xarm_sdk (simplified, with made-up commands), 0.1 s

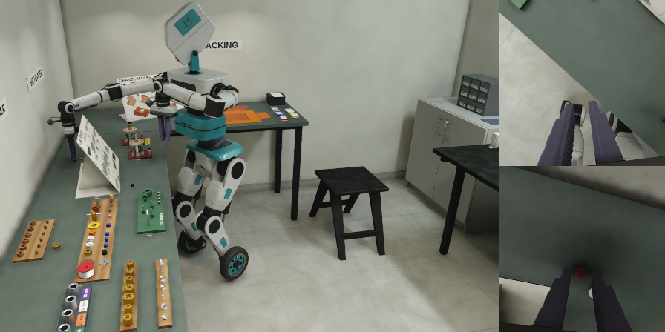R 614 -343 34, 0 0 -100, -45 -89 0, 28. L 361 125 182, 0 0 -100, 29 -96 0, 20. Base. Camera 1531 1794 899, -67 -63 -39, -69 72 1
right.set_servo_cartesian([613.9, -342.6, 34.2, -179.9, 0.0, -27.0])
right.set_gripper_position(185)
left.set_servo_cartesian([361.1, 124.7, 181.9, 179.9, -0.1, 17.1])
left.set_gripper_position(132)
base.move(0.0, 0.0, 0.0)

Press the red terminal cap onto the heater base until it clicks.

right.set_servo_cartesian([613.6, -341.6, 28.2, -179.9, 0.0, -27.0])
left.set_servo_cartesian([361.1, 124.6, 181.9, 179.9, -0.1, 17.1])
